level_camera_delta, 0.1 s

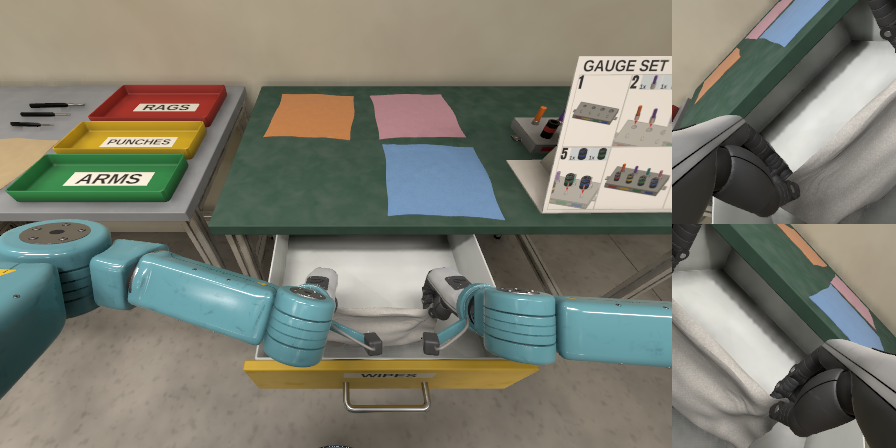R 176 501 229, 0 100 0, -6 0 100, 0, tips 15 46 122, 22 55 126, 4 52 123. L -19 501 229, 0 100 0, -5 0 -100, 0, tips 14 -42 123, 16 -56 125, 4 -55 124. Base. Head 0 49. Camera 1310, 0 75 66, 100 0 0

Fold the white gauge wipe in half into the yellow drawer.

R500513513t503522489i498482492m501494498 L500513514t504477490i503518492m501507496 B500500500
